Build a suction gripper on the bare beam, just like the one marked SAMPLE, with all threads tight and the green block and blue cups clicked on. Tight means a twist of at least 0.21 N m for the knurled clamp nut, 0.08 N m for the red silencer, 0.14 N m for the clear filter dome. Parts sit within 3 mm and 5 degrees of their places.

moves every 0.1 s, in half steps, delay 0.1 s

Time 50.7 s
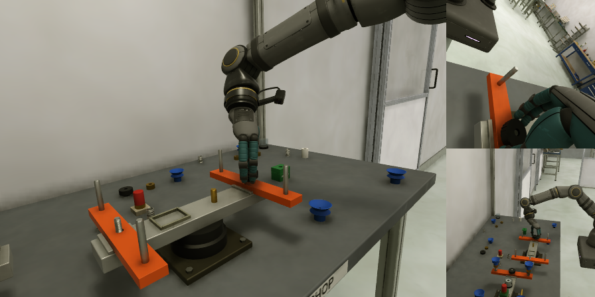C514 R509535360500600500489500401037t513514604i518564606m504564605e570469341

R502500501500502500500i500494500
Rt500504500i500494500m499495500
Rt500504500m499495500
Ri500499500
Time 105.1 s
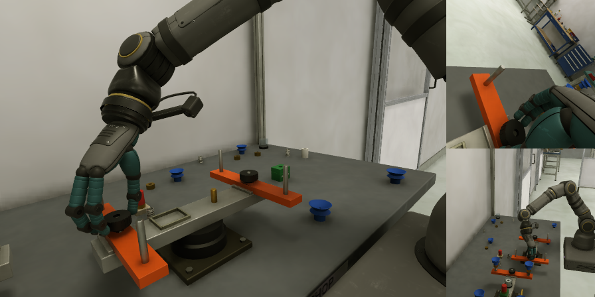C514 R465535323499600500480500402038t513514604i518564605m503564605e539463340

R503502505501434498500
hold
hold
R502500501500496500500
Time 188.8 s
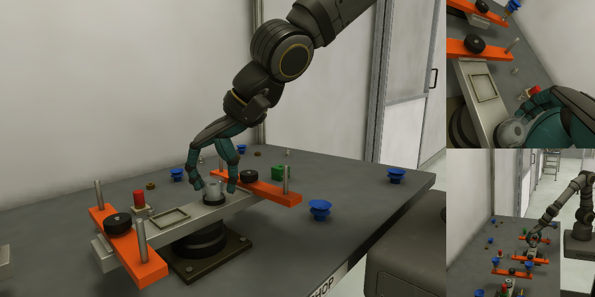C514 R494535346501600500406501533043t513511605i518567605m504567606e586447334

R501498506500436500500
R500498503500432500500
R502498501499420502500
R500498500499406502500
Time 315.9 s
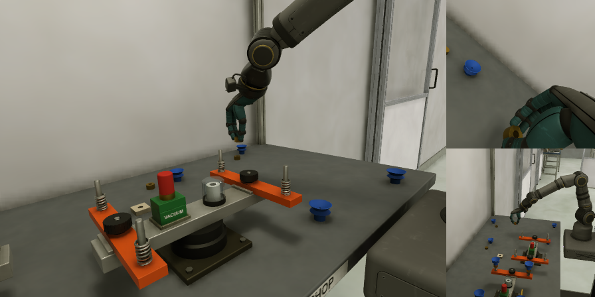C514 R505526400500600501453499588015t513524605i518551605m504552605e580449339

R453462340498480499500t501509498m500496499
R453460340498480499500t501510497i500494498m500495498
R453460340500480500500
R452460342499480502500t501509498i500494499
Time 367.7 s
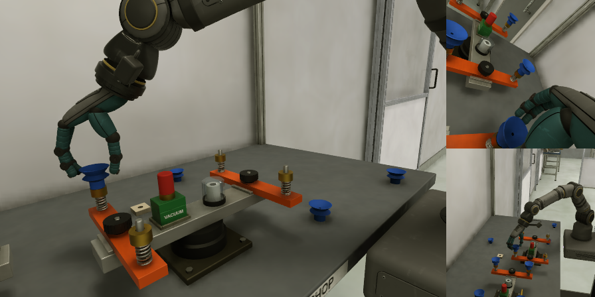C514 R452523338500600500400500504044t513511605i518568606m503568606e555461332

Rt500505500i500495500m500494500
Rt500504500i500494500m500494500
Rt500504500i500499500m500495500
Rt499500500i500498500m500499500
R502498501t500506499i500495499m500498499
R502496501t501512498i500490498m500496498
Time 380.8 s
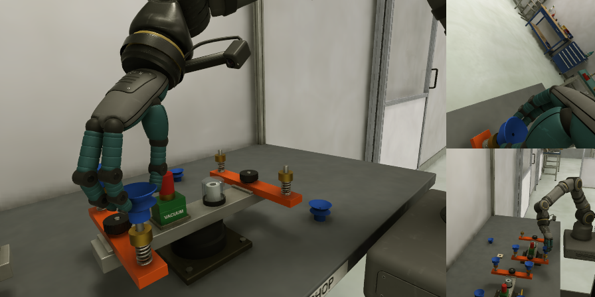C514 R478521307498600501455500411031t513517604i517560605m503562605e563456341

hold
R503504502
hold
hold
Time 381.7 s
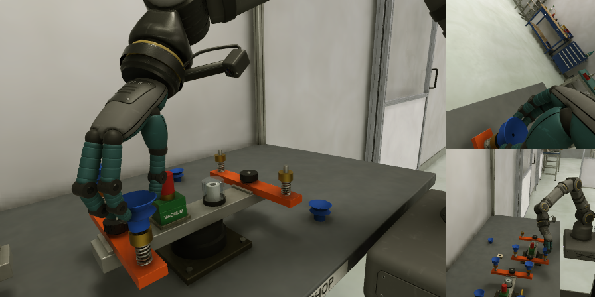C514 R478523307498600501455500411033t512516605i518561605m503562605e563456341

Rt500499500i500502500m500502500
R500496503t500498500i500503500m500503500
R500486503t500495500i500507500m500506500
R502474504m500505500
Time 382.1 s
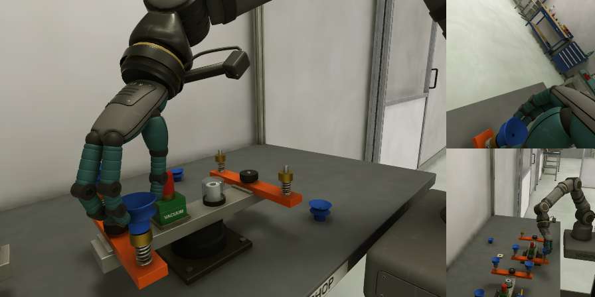C514 R478523307498600501455500411038t512514605i518563605m503565605e563456341

R503472505498500499500
R504476511500500497500
R511486524
R517494539500500497500
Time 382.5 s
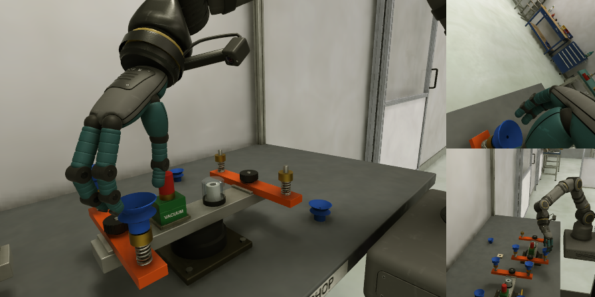C514 R478519308499600500455500411046t512510605i518569605m503569605e564456341

R521500542
R518506535
R511512519
R505518507
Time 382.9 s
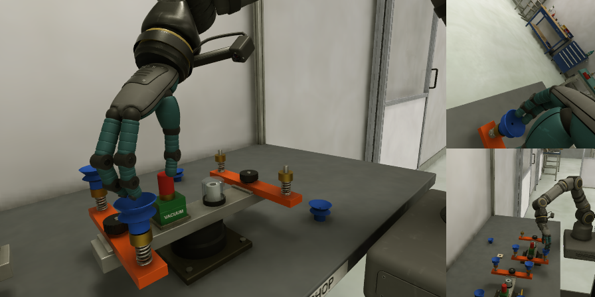C514 R481519313500600500455500411046t512510605i518569605m503569605e567454343

R500518500
R500516500
hold
R500510503
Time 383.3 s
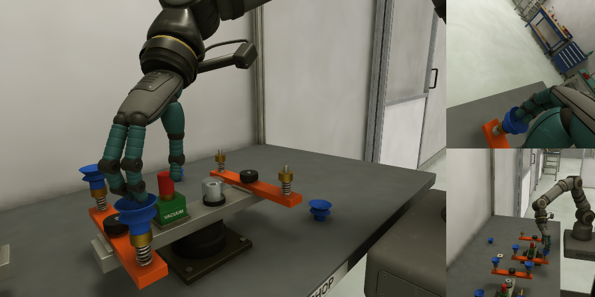C514 R481521313499600499455499411045t512510605i518567605m503568605e566455343

R500500503
R499490502
R495486493i500502500m500502501
R491486483i500501500
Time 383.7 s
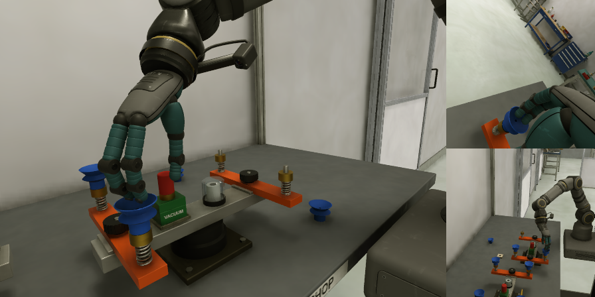C514 R481520314500600500455500411046t512510605i518568605m503569605e566455343

R485494470m501500500
R481500462m500499500
R484510469
R491518483
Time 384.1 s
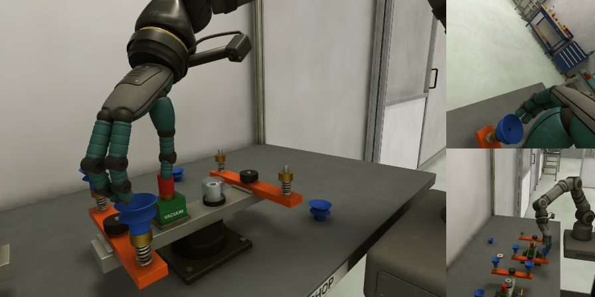C514 R479519309500600500455500411047t512509604i518569605m504569605e564456341

R498522496
R502520501
R503514502
hold
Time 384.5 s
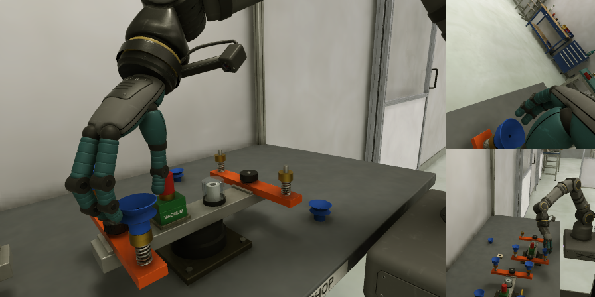C514 R478523307500600500455500411047t512509604i518569605m503568605e563457342

hold
hold
hold
Rt501506500i500494500m500495500
Rt501511500i500489500
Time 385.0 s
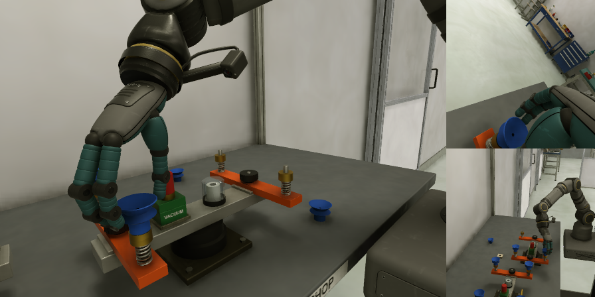C514 R478523307500600500455500411045t512510605i518568605m503568605e563457342

Rt500507500i500495500m500495500
Rt500504500i500495500m500495500
Rt500500499i500499500m500499500
Rt500506499i500494499m500498499
R500496503t501513497i500491498m500497498
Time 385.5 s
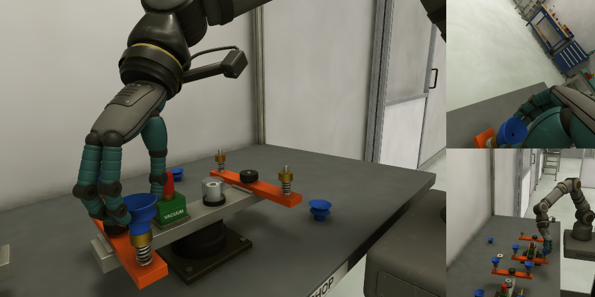C514 R478523307500600500455500411032t513517604i518560605m503562605e563457342

Rt501517497i499489498m500495499
Ri499490498m500496499
Rt501516497i499489498m500495499
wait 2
Rt500508499i500494499m500497500
Rt500501500i500501500m500501500
Rt500499500
Rt500499500i500502500m500502500
Rt500498500i500502500m500502500
Rt500498500i500503500m500503500
R502486501t500492500i500509500m500508500
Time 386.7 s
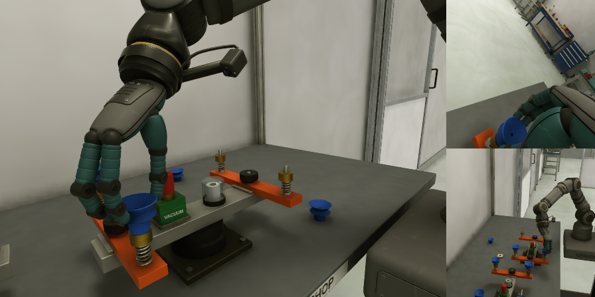C514 R478523307500600500455500411037t513514605i518564606m503565605e563457342

R502474504t500487500i500513500m500513500
R500464523500506500500t500484500i500516500m500517500
R498468547500514500500t500483499i500514500m500518500
R493480583500526500500t500486498i500511499m501513499
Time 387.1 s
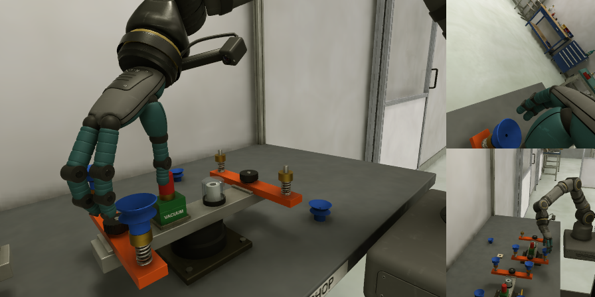C514 R478519310500600500452500412071t513498605i518581606m503582606e564456342

R489496611500536500500i500508498
R485512628500542500500
R484522636500546500500m500501500
R485526638500546500500
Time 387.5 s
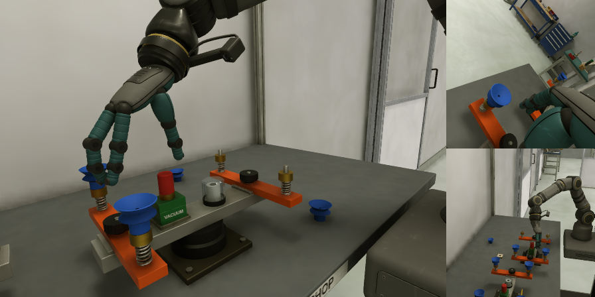C514 R475519328500600500435500424081t513489603i518587605m504589605e566455345

R486528640500546500500
R486530640500546500500
R485530638500546500500
R485530638500546500500
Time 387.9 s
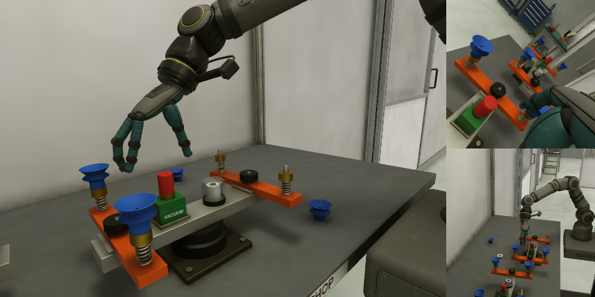C514 R473524351500600500417500444081t513489603i518587605m504590605e566457350

R485528638500546500500
R485528638502546501500
R485528638502546501500
R485530638502546501500
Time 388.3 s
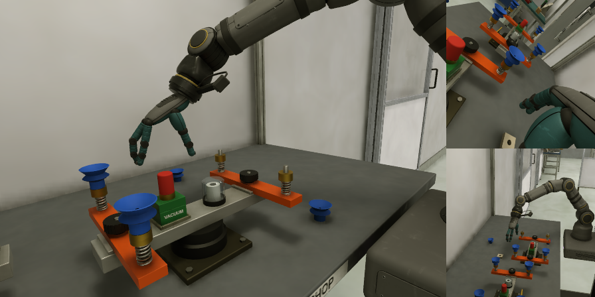C514 R470529373500600500406500467081t513489603i518587605m504590605e563461356

R486530637500546500500
R486530637500546500500
R486530637500546500500
R487530633502544501500
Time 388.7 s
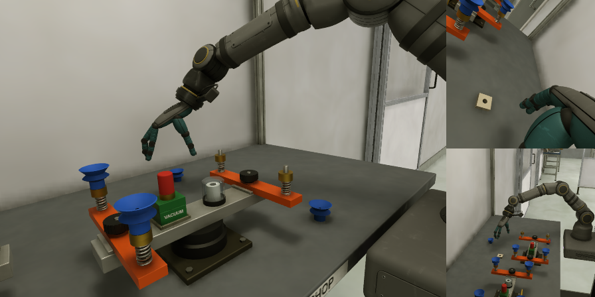C514 R467534395501600499400501492081t513489603i518587605m504590605e558468362

R488532625502542501500
R490532607502536501500
R490532587502528501500
R494530559502520501500
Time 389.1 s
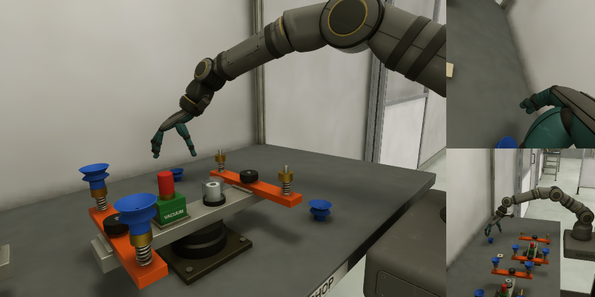C514 R465539413500600499401500513081t513489603i518588605m504590605e553478367

R497524536502512501500
R499516517
hold
hold
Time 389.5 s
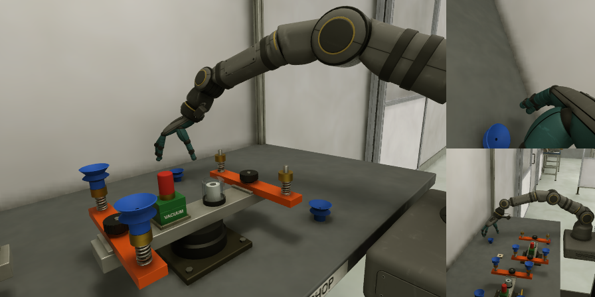C514 R465543418500600500402500518081t513489603i518588605m504590605e552481369

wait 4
R501498498
hold
hold
hold
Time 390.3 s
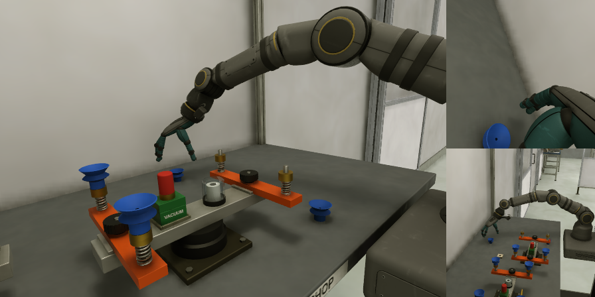C514 R465543418500600500402500518081t513489603i518588605m504590605e552481369

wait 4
R500518500t499509501i500496500m500495500
R498538499t499514501i500490500m500490500
R498550499t500516501i500489500m500487500
R498548499t500513500i500492499m500487500
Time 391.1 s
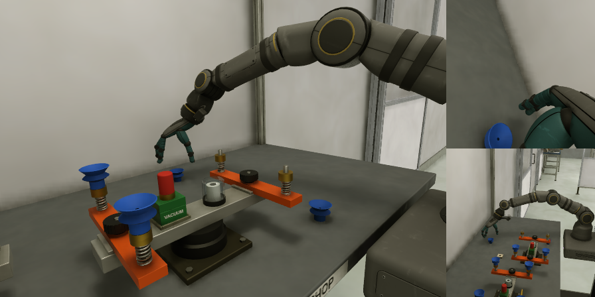C514 R465546417500600500402500518069t513499604i518580606m504583605e551483369

R500532500t500513500i500492499m500488500
R500520500t500514500i500488500m500488500
R502506501500500500500t500507500i500487500m500488500
Rt500504500i500488500m500489500
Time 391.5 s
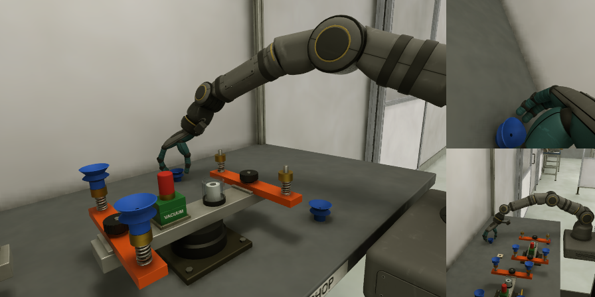C514 R464552417500600500402500518040t513515604i518568605m504568605e551484370

Rt500503500i500495500m500495500
Rt500499500i499500500m500501500
Rt500506499i500499500m500501500
Rt501512498i500495499m500498499
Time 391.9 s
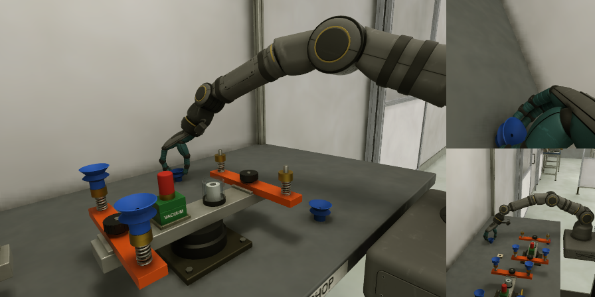C514 R464552417500600500402500518035t513515605i518562605m504563605e551484370

Rt501514497i500492498m500495498
R500496500
R501482498t500513497i499490498m500494499
R505462494
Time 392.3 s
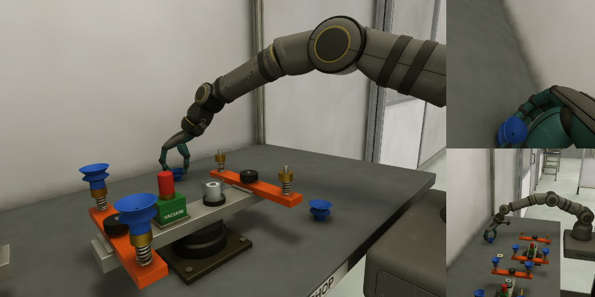C514 R464551417500600500402500518032t513517604i518561605m503562605e551484370

R520430475500504500500
R538404451500508500500
R559394422500512500500
R575398402500514500500
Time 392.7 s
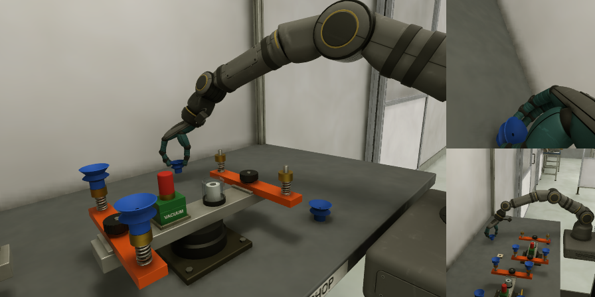C514 R467541413500600500402500520032t513517604i517561605m503562605e556471364

R585410386498516499500
R592420381498518499500
R590428380498518499500
R589434384498518499500
